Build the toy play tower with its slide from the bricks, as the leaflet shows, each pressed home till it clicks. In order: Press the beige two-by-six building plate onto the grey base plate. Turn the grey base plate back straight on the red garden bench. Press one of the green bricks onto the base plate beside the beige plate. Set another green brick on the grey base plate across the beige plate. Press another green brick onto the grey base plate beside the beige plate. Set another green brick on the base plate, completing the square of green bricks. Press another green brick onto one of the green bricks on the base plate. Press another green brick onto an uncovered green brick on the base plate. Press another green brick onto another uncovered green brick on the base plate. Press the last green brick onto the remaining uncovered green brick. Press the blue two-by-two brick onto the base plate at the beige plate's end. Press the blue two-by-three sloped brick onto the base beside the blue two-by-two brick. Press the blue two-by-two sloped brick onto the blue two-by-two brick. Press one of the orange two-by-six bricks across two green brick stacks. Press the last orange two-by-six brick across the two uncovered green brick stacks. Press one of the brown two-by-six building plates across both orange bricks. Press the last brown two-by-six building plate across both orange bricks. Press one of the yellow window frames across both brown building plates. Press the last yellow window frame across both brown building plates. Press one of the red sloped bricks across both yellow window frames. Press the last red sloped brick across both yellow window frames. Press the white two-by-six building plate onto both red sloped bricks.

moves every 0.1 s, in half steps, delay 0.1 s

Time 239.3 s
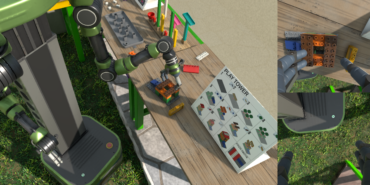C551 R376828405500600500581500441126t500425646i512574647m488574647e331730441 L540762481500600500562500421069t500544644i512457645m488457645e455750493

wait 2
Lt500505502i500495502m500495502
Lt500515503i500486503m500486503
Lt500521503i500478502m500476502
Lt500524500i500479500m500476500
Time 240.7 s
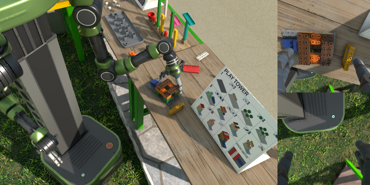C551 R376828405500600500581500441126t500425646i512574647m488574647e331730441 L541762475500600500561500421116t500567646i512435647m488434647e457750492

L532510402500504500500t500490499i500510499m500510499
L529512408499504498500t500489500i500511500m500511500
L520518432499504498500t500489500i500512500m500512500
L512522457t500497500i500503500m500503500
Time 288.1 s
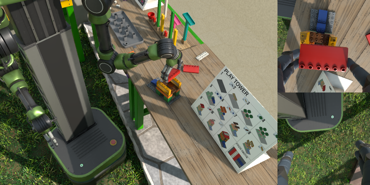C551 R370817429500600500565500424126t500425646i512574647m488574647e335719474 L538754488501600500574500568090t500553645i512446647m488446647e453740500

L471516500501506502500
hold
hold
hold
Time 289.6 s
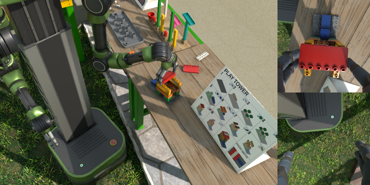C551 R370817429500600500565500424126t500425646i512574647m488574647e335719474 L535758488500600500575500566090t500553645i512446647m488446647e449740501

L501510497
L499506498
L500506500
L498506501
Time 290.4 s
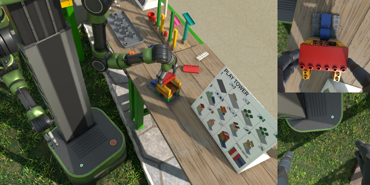C551 R370817429500600500565500424126t500425646i512574647m488574647e335719474 L535760488500600500575500566090t500553645i512446647m488446647e448740502

L498510501
L498508501i500519500m500518500
L498506501
hold
Lt500478500i500518500
L498508501498500501500
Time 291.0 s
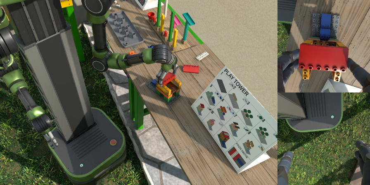C551 R370817429500600500565500424126t500425646i512574647m488574647e335719474 L535761488500600500575500566090t500553645i512446647m488446647e448740502

hold
hold
L498504501t500483500i500514500m500514500
L498500501t500494500i500505500m500505500
L500496500t500501500i500499500m500499500
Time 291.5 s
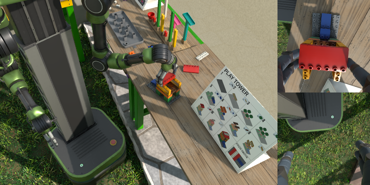C551 R370817429500600500565500424126t500425646i512574647m488574647e335719474 L535760488500600500576500566091t500553645i512446646m488446647e448740502

L499488498500500500500t500502500i500498500m500498500
L499470498t500503500i500497500m500497500
L497456497t500504500i500496500m500496500
L484460490i500497500m500497500
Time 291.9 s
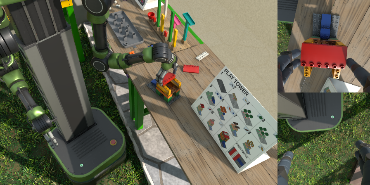C551 R370817429500600500565500424126t500425646i512574647m488574647e335719474 L535756488500600500575500566097t500557645i512443646m488443647e450740501

L470472478t500503500i500499500m500499500
L449488466
L440500459
L447512465500500500500
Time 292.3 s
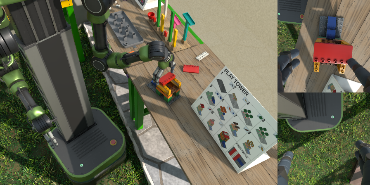C551 R370817429500600500565500424126t500425646i512574647m488574647e335719474 L528753482500600500576500566101t500560645i512441647m488442647e447740503

L464520474
L481528487
L493532494
L498530501
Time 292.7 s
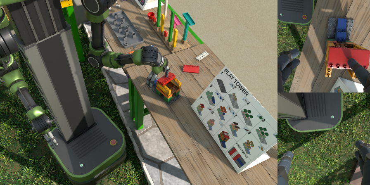C551 R370817429500600500565500424126t500425646i512574647m488574647e335719474 L523757479501600500575499566102t500560645i512441647m488442647e443739507

L498532501t500499501
L500536500
L502538499t500497502
hold
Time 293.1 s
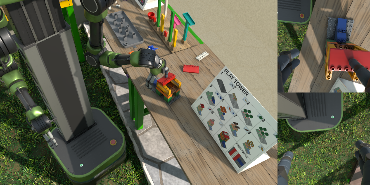C551 R370817429500600500565500424126t500425646i512574647m488574647e335719473 L522758479505600502575494566104t500563644i512441647m488442647e441738509

L505530502t500495503
L505510506t500493503
L505486511
L504464509t500492503
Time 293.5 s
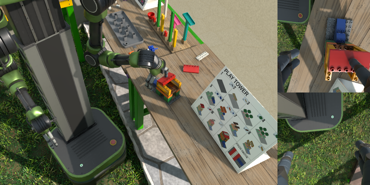C551 R370817429500600500565500424126t500425646i512574647m488574647e334719473 L522758480504600503575495566103t500561646i512441647m488442647e440738509

L502448504
L498456501t500500499
Lt500503498
hold
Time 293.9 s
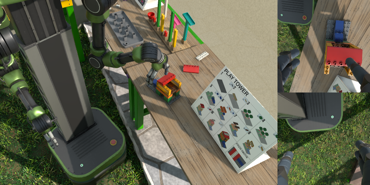C551 R370817429500600500565500424126t500425646i512574647m488574647e335719474 L523751481500600500575500566099t500557646i512441647m488442647e445739505

hold
hold
L524500500500496500500t500504500i500496500m500496500
L550498499503490501500t500505500
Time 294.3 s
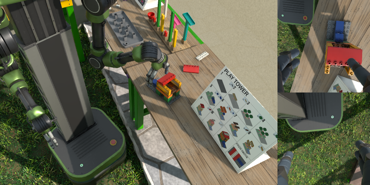C551 R370817429500600500565500424126t500425646i512574647m488574647e335719474 L523751481500600500575500566102t500560645i512441647m488441647e445739505

L581496501503482501500i500496500m500496500
L605492503503476501500
L624484512499470498500
L633478523496466495500
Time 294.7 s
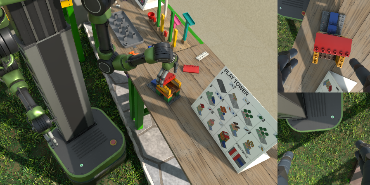C551 R370817429500600500565500424126t500425646i512574647m488574647e335719474 L541750481499600501565500576110t500564645i512437647m488437647e463740496

L635474538487456491500
L630478551479448483500
L609488556468438473500
L584502554458432466500
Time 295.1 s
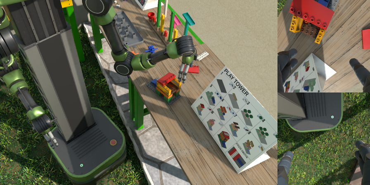C551 R371817429500600500565500424126t500425646i512574647m488574647e335719474 L565746488509599490539506592110t500564645i512437647m488437647e482736493

L556512547454428462500
L538518540453426464500
L523520531455422468500
L517522528456420471500
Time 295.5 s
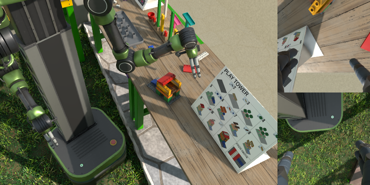C551 R370817429500600500565500424126t500425646i512574647m488574647e335719474 L575749496539588473498530595110t500564645i512437647m488437647e479737498

L514524527458418475500
L515526528460416479500
L518528529462414484500
L518530529464412488500
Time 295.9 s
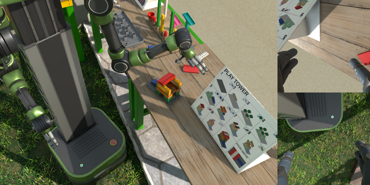C551 R370817429500600500565500424126t500425646i512574647m488574647e335719474 L578753501563575479459555572110t500564645i512437647m488437647e472739499

L518528529466412487500
L517526528466412487500
L513522525464412488500
L510518522462412489500
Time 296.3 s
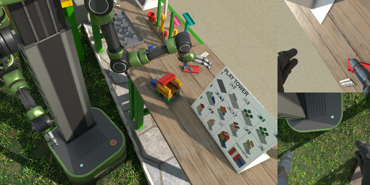C551 R370817429500600500565500424126t500425646i512574647m488574647e335719474 L582758506574567502435571527110t500564645i512437647m488437647e472739499

L505514522460412489500
L501514522460414489500
L496514521461414491500
L496514520462412493500
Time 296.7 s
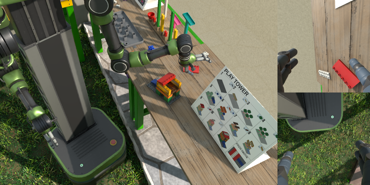C551 R370817429500600500565500424126t500425646i512574647m488574647e335719474 L583761511571566526439575473110t500564645i512437647m488437647e472739499

L496514521465410496500
L496514521466410498500
L497514523467410500500
L498512525468410501500
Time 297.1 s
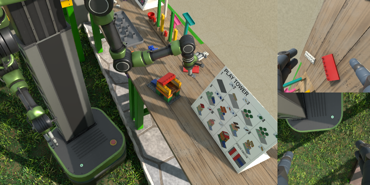C551 R370817429500600500565500424126t500425646i512574647m488574647e335719474 L582764515551573546469565431110t500564645i512437647m488437647e477738499

L497510528468410501500
L495510528467410500500
L493510529465412496500
L493510529464412492500
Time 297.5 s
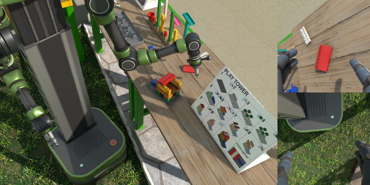C551 R371817429500600500565500424126t500425646i512574647m488574647e335719474 L581767520523583550514548414110t500564645i512437647m488437647e484736501

L492514530463414490500
L490514531462414489500
L488514532459414488500
L488514532459414488500
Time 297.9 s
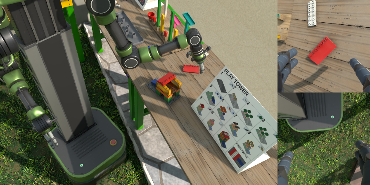C551 R371817429500600500565500424126t500425646i512574647m488574647e335719474 L579770526504593536562526426110t500564645i512437647m488437647e484736504

L489516534459416488500
L491516533461418487500
L494514531466426489500
L498510525472436491500
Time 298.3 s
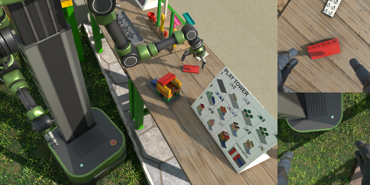C551 R370817429500600500565500424126t500425646i512574647m488574647e335719474 L578773531498599512593506463110t500564645i512437647m488437647e482736507

L500506520478452495500
L499504513485466496500
L500502509492480497500
hold
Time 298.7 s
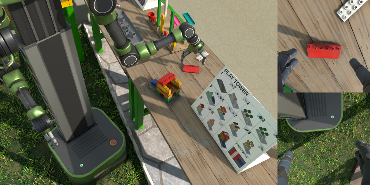C551 R370817429500600500565500424126t500425646i512574647m488574647e335719474 L578774534500600500599500486110t500564645i512437647m488437647e482736508

hold
hold
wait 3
L497496497
hold
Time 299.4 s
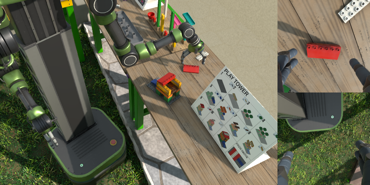C551 R370817429500600500565500424126t500425646i512574647m488574647e335719474 L578774534500600500599500487110t500564645i512437647m488437647e481736508

hold
hold
L500530500
L500558500
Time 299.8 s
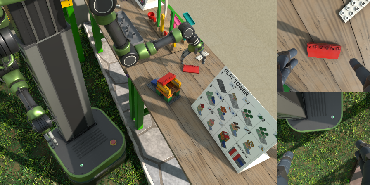C551 R370817429500600500565500424126t500425646i512574647m488574647e335719474 L578775534500600500599500487110t500564645i512437647m488437647e481736508

L499570498
L499558498
L499540498
L498522501
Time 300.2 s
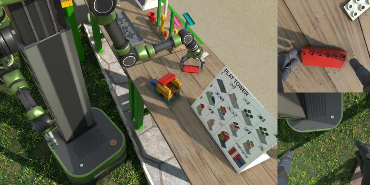C551 R371817429500600500565500424126t500425646i512574647m488574647e335719474 L578786534500600500599500487110t500564645i512437647m488437647e480737507

hold
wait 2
Lt500496500i500504500m500504500
Lt500488500i500512500m500512500
Lt500488500i500512500
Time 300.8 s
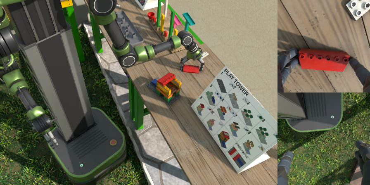C551 R370817429500600500565500424126t500425646i512574647m488574647e335719474 L578788534500600500599500487106t500562645i512439647m488439647e480737507

Lt500496500i500503500m500503500
L499500498t500485501i500510501m500510501
Lt500472499i500521500m500521500
Lt500464496i500528499m500528499
Lt500466496
Lt500466495i500529498m500529498
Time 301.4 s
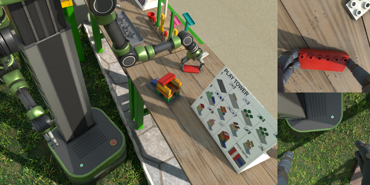C551 R370817429500600500565500424126t500425646i512574647m488574647e335719474 L578788534500600500599500487089t500553645i512446647m488446647e480737507

Lt500469496i500528498m500527498
Lt500471497i500526499m500526499
Lt500473498i500524499m500524499
Lt500476499i500522500m500521500
L497494499t500477499i500521500m500520500
L497488499t500478499i500520500
L500476500m500519500
L499468498502502499500i500519500
L498466495504514500500
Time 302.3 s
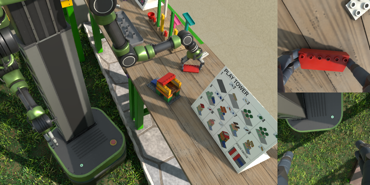C551 R370817429500600500565500424126t500425646i512574647m488574647e335719474 L578785534500600500599500487090t500553645i512446647m488446647e480737507

L494470487512530501500
L493468479519550503500
L493464475526564504500
L495460469532576503500
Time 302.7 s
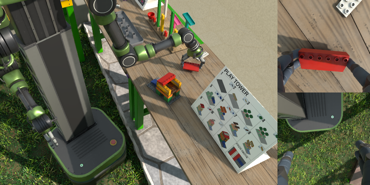C551 R370817429500600500565500424126t500425646i512574647m488574647e335719474 L577780532500600508594503466090t500553645i512446647m488446647e480737506

L498458466537584503500
L500460465538588502500
L500464467540588502500
L502470466542588501500
